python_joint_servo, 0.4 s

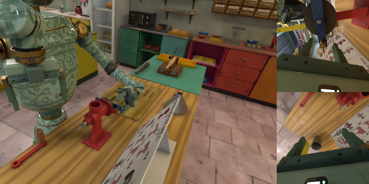R joints 136 58 -113 112 -104 114 -137, 410 -287 340, 0 0 -100, 50 87 0, 110. L joints 35 25 -36 78 147 -75 1, 487 39 151, 1 -100 1, 36 -1 -93, 59. Torso joints 372. Base. Camera 799 -523 622, -32 80 -51, 90 43 10
right.servo_j([2.375, 1.006, -1.981, 1.951, -1.820, 1.993, -2.395])
right.gripper.move(0.110)
left.servo_j([0.618, 0.438, -0.634, 1.368, 2.569, -1.307, 0.015])
left.gripper.move(0.059)
torso.move(0.372)
base.move(0.000, 0.000, 0.000)

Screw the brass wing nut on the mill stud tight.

left.servo_j([0.617, 0.439, -0.637, 1.366, 2.577, -1.305, 0.041])
left.gripper.move(0.019)
